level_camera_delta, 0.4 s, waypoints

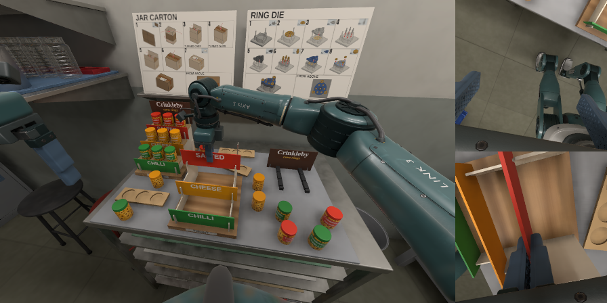R -58 310 395, 0 100 0, 15 0 99, 2. L -304 169 166, 0 100 0, 100 0 4, 110. Base. Head -2 36. Camera 500, 0 59 81, 100 0 0

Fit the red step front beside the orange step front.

R500510500500500500498 B500500500
